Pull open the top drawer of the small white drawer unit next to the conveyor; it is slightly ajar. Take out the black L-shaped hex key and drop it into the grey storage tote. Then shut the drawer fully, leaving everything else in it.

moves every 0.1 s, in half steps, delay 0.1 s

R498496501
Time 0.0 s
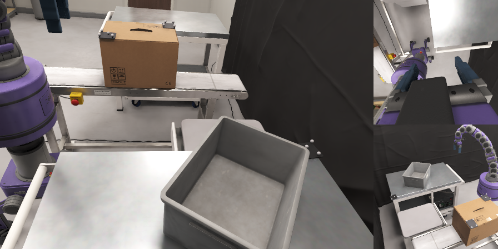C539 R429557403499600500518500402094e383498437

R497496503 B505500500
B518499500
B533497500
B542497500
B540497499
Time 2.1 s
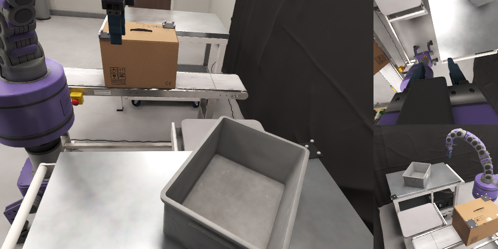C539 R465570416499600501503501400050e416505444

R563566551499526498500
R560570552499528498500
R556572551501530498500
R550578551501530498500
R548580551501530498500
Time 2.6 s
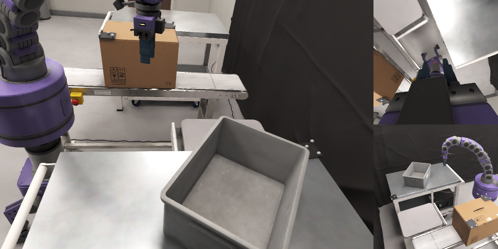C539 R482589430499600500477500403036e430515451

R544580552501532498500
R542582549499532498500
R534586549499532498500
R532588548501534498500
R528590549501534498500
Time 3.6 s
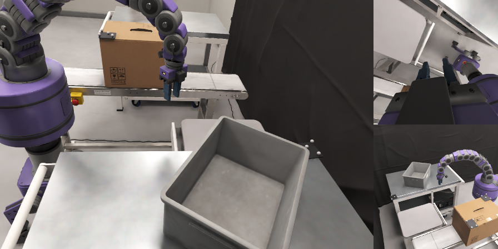C539 R500639455499600500425499434036e452545465

R512598545501532498500
R514596545501532498500
R512596545501530498500
R513596543501528498500
R515594544499528498500
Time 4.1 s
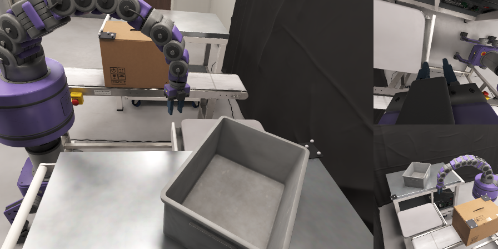C539 R504666467499600500409499458036e461565471

R514596545501528498500
R515594544501526496500e521590514
R513596543501524496500e519594514
R514588539501520498500e520590516
R515578537501516498500e516584517
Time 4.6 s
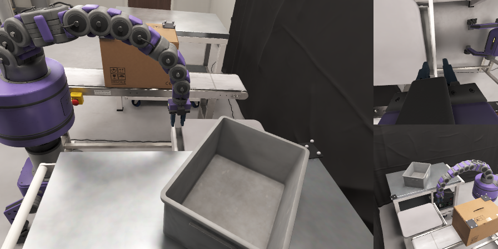C539 R508692479499600500402499481036e467589476

R507560527501512496500e511562511
R506538516499508496500e507542506
R502518509
R501502502501502498500
hold
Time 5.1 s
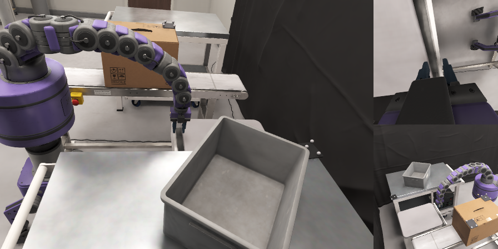C539 R510704484499600499401499488036e469598478

hold
hold
R500496500
R500494500
R498492499
hold
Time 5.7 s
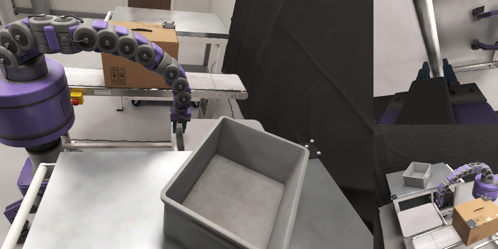C539 R510704484500600500401500489036e469598478

hold
R499498502
hold
R498502499
R498514499e502522499
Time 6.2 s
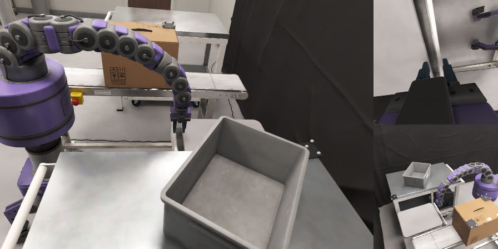C539 R510704485500600500401500489036e469598478

R498530499e502538501
R498542501e502550501
R499542502e502552501
R500534500e502544501
R498520499
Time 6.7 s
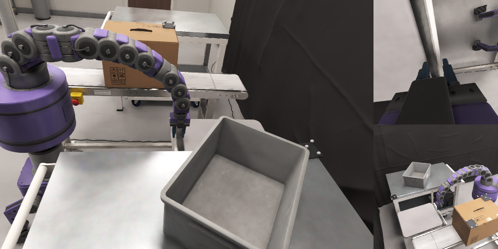C539 R510715485500600500401500489036e469609478

hold
hold
hold
hold
hold
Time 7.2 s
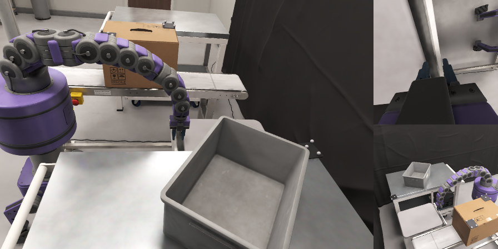C539 R510716484500600500401500489036e469610478

R496512499
R492528498
R492536498
R494536500
R496538501
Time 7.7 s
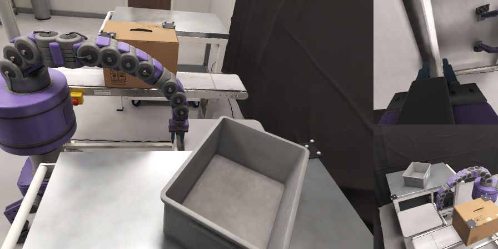C539 R509724484500600500401500489036e469616478

R496540499
R498536499
R500532500
R500528500
R498524499
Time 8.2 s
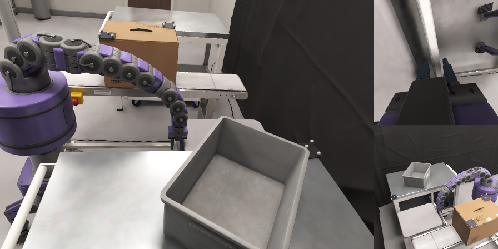C539 R509734484499600500401499489036e470626477

R494518500
R487512501
R484506500
R478500498
R464498496
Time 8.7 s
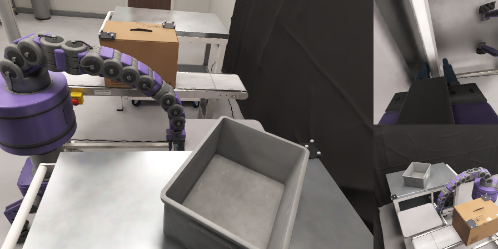C539 R506738484501600500401501489036e469627477

R450498494
R437500495
R423500493
R413498492
R407498491
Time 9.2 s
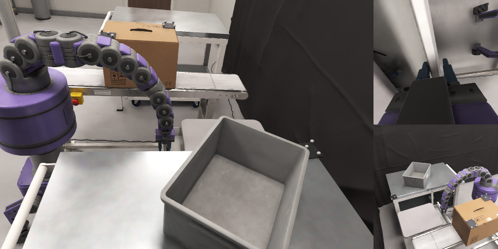C539 R489738482501600500401501489036e464619479

R407498493501498502500e466482509
R407500493e466490509
R417500492
R429500495
R445498497499500502500
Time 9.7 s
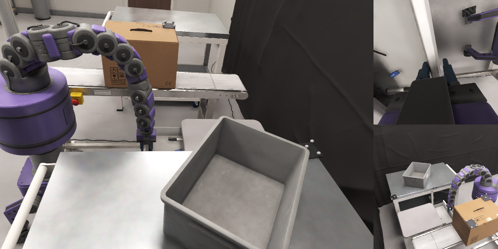C539 R468738479501600501401501489036e456615482

R463496498
R477496500e503498503
R477496500
R475496499
R482494497
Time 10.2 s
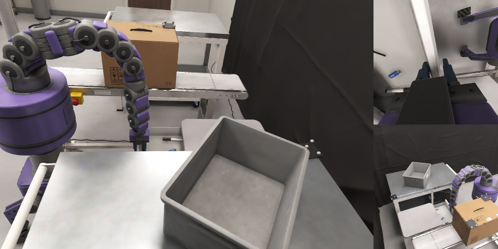C539 R461738478500600500401500489036e456615482

R485494496501500498500
R478496498500500500500
R469498498
R468500497
R471500498
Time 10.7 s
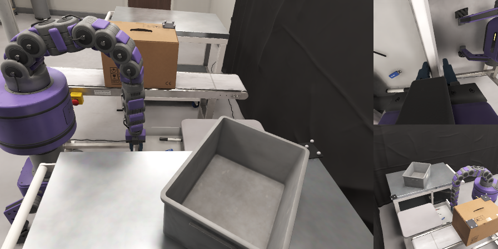C539 R456738478500600501401500489036e456614475

R473500499e484504475
R476498496
R474498497
R466498495
R450500492
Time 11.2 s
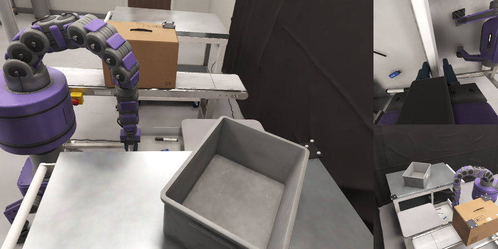C539 R449738477501600500401501489036e450615467

R444500493e471512463
R452500493498500501500e475510472
R468500495e485508486
R482500499499500502500
hold
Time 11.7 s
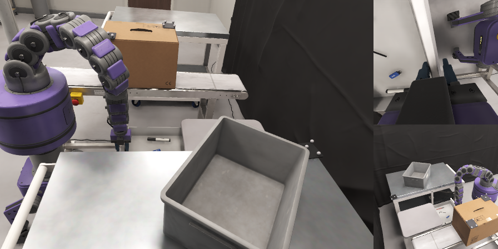C539 R440738476501600500401501489036e443617459

hold
hold
hold
R500476500
R502454501
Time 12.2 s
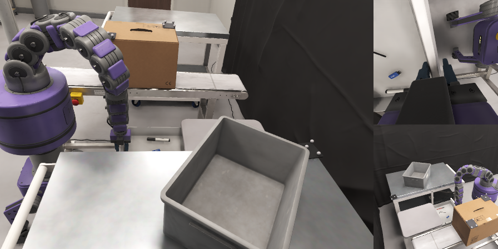C539 R440736476500600500401500488036e444615459

R518444497500494500500
R535442495500488500500
R539454494500486500500
R539476494500484500500
R541492493500482500500
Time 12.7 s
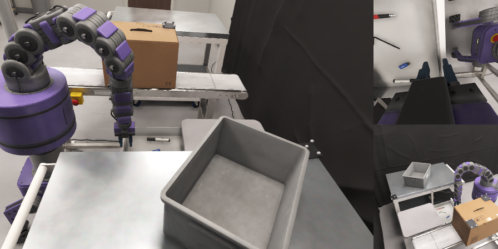C539 R447724475500600500402500478036e450602467

R543496493501482498500
R539494494501482498500
R539496494500480500500
R541498495502478501500
R541498495502478501500e503506519
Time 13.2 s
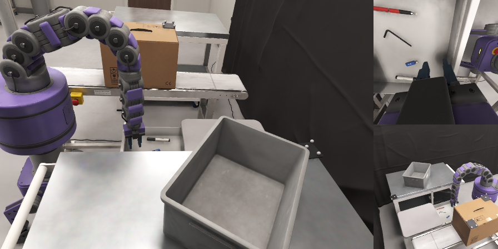C539 R459724473500600500408500461036e454601479

R546496490501472498500
R565494491502466499500
R568496488500462500500
R564500487500462500500
R566502487502464499500
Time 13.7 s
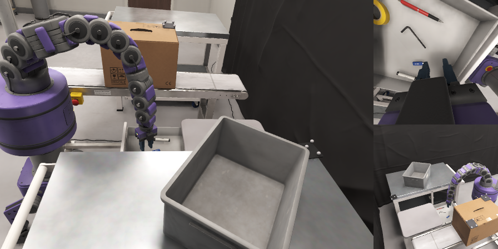C539 R474725470499600499424498435036e456604477

R570506486503464497500
R566526487502462499500
R561550488501464498500
R544568489501474496500
R521578493501484496500
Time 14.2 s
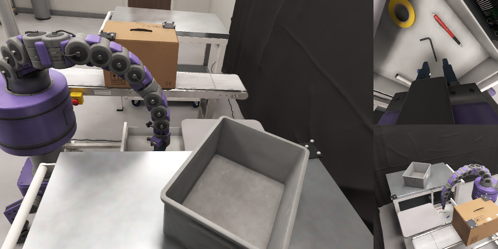C539 R491735467499600499448499414036e462619465

R503570497
R502546501
R498522499
hold
hold
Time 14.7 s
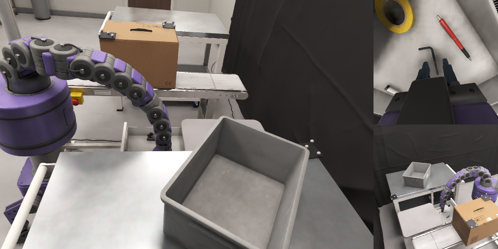C539 R492747467500600500451500413036e463630463

hold
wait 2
R499498504
hold
hold
R498498501
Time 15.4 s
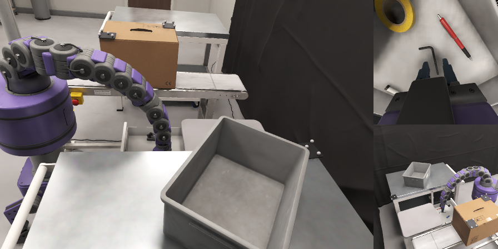C539 R492747467500600500451500413036e463630463

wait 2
R500498500500500500488
R500504500
R498508501
R498508501
R499508502500502500500
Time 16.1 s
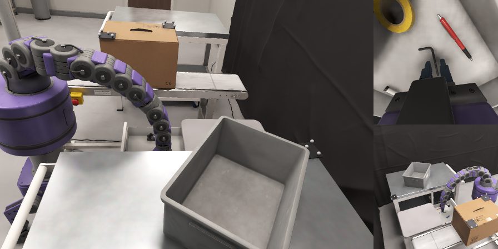C539 R492748467500600500451500413024e463633463

R499508502
R500508500
R500506500
R500506500
R500506500
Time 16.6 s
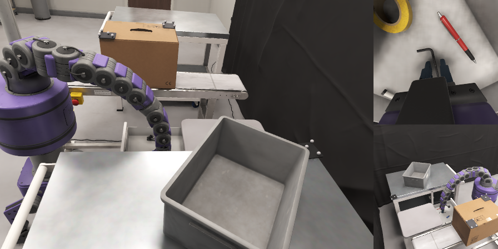C539 R491752467499600500451500413024e463636463

R500508500
R500498500
hold
hold
hold
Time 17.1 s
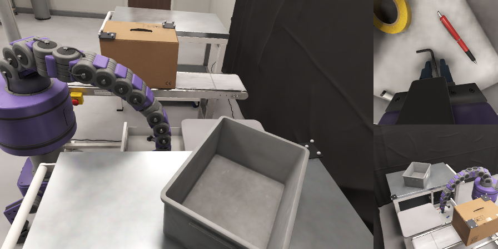C539 R492752467499600500451500413023e463636463

hold
hold
R499498502500500500476
hold
hold
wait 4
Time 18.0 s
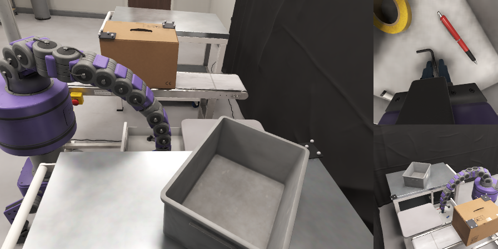C539 R492752467499600500450500413009e463636463

hold
R500498500501500498500
hold
R500496500
R500484500
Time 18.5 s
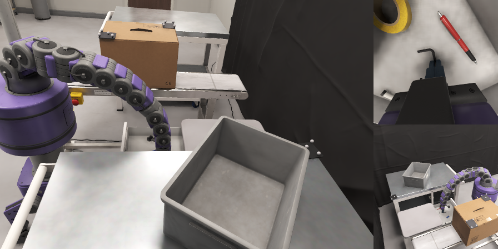C539 R492752467500600500451500413004e463636462

R500470500
R499452502
R498440501
R497424503
R499410502
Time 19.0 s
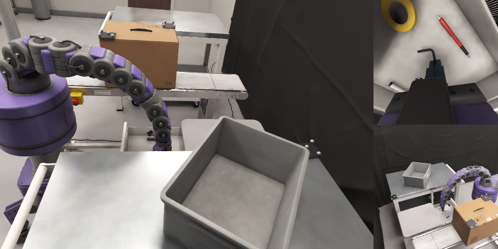C539 R492739467501600500450500413004e462622464

R497412503
R497420503
R499440504
R497456503
R497476503
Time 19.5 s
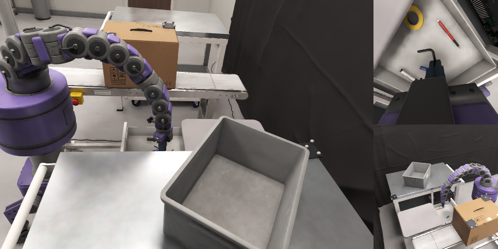C539 R492721467500600500450500413004e460606468

hold
hold
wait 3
R498496499
R499496498
hold
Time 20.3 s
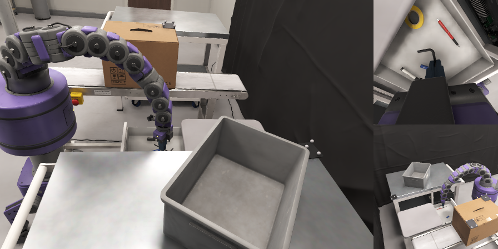C539 R492720467500600500450500413004e460605468

hold
hold
B504498500
B514492500
B528483500
B538477500
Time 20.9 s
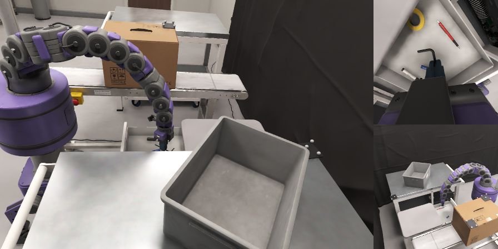C539 R496719466500600500450500413004e467605466

B541475500
B536478500
B526485500
B513493500
hold
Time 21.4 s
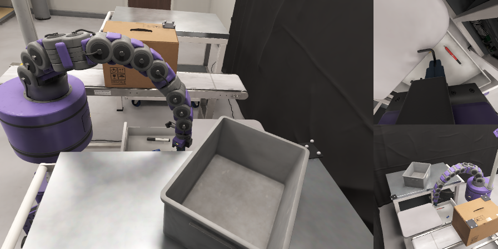C539 R516720457500600501450500413004e484605459

hold
hold
hold
hold
hold
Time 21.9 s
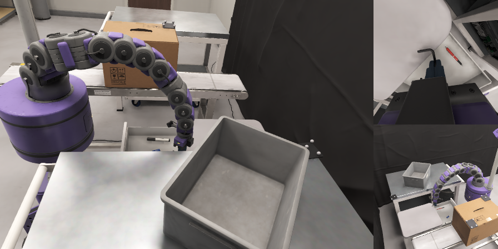C539 R516720458500600500450500413004e484605459

hold
hold
hold
R497476497499496498500
R495452495499492498500
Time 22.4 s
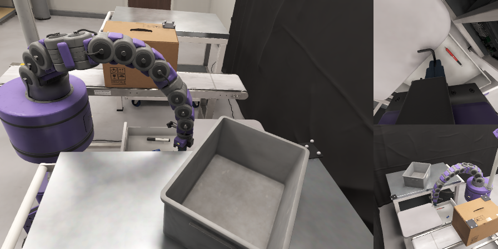C539 R516719458500600500451500413004e484603459

R490428493499488498500
R488412490497482497500
R489398489495478496500
R487392488493476496500
R488392490493474496500
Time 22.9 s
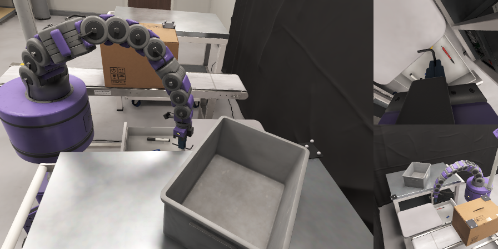C539 R514697455506600498464500407004e477581466

R487392488491472495500
R491390487491470495500
R490390485491468495500
R488392484489468495500
R492390485489468495500
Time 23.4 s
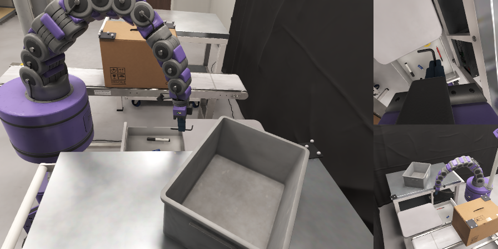C539 R512668451513599494491495401004e465557470

R492390485487466494500
R493390481487466494500e451434511
R492392475487466496500
R496396468487468496500
R502398457485466496500
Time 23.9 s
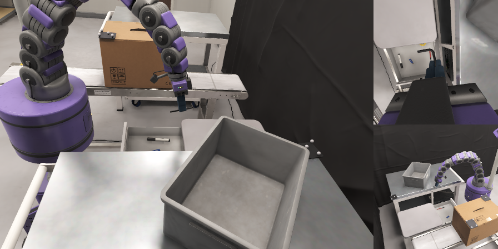C539 R510639446522597488522483404004e452538471

R506402448485466496500
R513412437485468496500
R521422425483468495500
R528436414483470495500
R533450405483470495500
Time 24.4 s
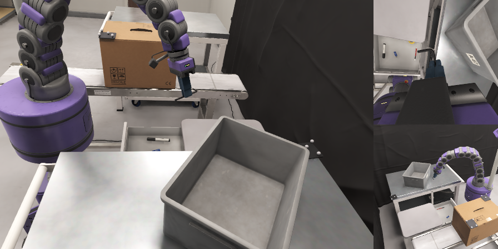C539 R514615429530594483549469418004e446528459

R537466402485472496500
R539478399485472496500
R541486397483474495500
R540494399483476495500
R542498400485478496500
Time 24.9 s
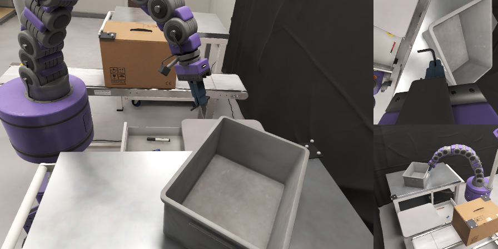C539 R526608402538590479567458439004e451532438

R542502402485480496500
R546510401485482496500
R547522407488484497500
R544540417492490498500
R544556425
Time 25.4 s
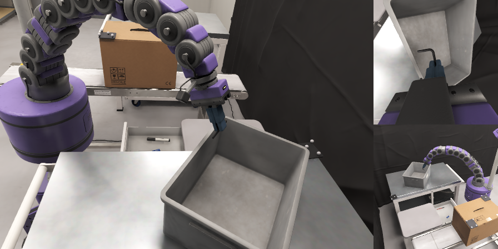C539 R538612376543587477576451456004e461546418

R544570439
R542584452
R538592467e537600463
R533594478
R527588485
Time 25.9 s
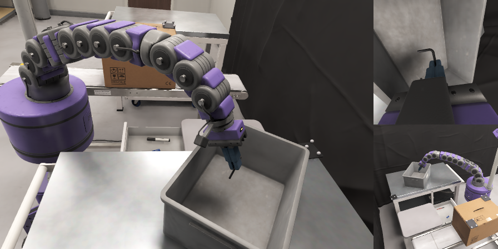C539 R550634362543587476576451457004e473571407

R524574490
R515556492
R512536495
R504518501
R499508504
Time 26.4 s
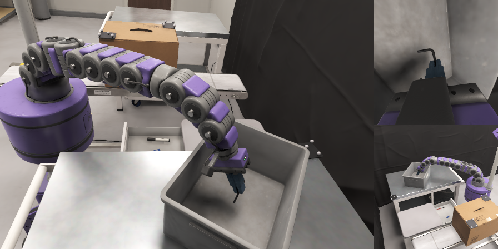C539 R555650359544587476575450457004e476585404

hold
hold
R499498502500500500516
hold
hold
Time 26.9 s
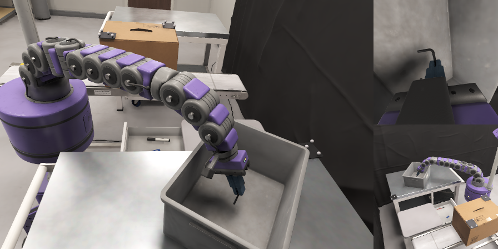C539 R555651359544587476575450457011e477585404

hold
R498492501
R492478506
R485460510
R478434513
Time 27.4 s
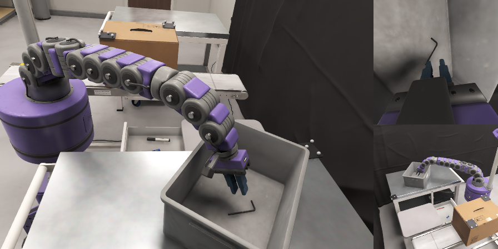C539 R554648360543587476575450457020e475580405

R473414515
R464406523
R461398529
R452404539501502502500
R447408550
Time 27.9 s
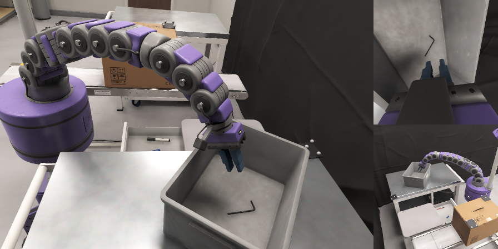C539 R546625365544586475575449457020e466556412

R439426564504506507500
R434446575507510510500
R431466583509512511500
R427482590511516513500
R427494592512516516500
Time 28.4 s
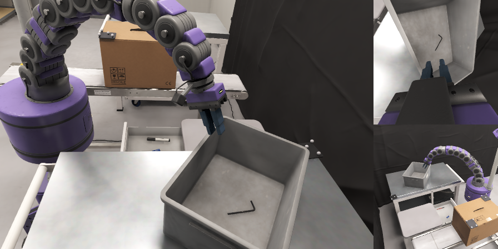C539 R529611384538589476573455449020e454536429

R431504593510516515500
R427512592510518515500
R425520589512520518500
R425526583512522518500
R424538581509522519500e493500564
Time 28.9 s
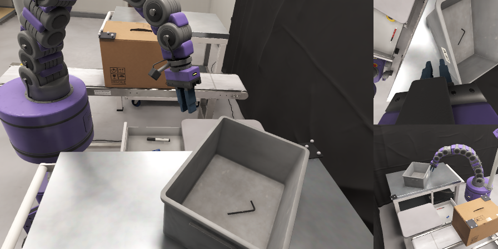C539 R510614407522595479568469433020e446529447

R423544576509522519500e496506561
R422554572509522519500e500514552
R426562567507522519500
R425566560507522519500
R427570554507524519500
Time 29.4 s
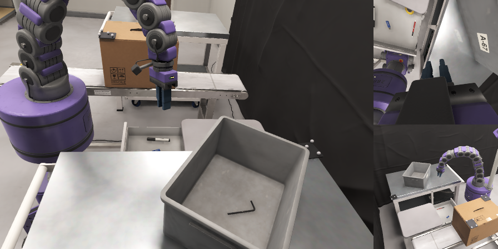C539 R489629426503598482556483419020e445532462

R426576550507524521500
R431578545505522520500
R431582539503522518500
R434582536502522517500
R435584534502522517500
